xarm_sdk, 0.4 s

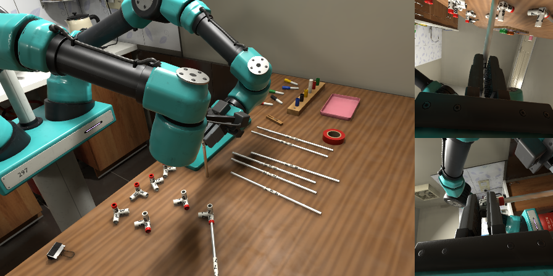R 705 23 261, -34 94 -5, 3 -5 -100, 12. L 698 53 117, -30 -85 -43, 94 -34 1, 7. Camera 1027 -472 533, -44 70 -55, 87 49 -8
right.set_servo_cartesian([705.4, 23.4, 261.1, -93.1, -0.6, 19.7])
right.set_gripper_position(107)
left.set_servo_cartesian([697.9, 53.3, 116.6, 178.5, 64.6, 68.7])
left.set_gripper_position(62)

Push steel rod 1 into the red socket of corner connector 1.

right.set_servo_cartesian([706.2, 22.1, 258.6, -90.9, -0.1, 20.2])
right.set_gripper_position(0)
left.set_servo_cartesian([698.7, 51.9, 113.7, 178.7, 64.1, 68.8])
left.set_gripper_position(216)
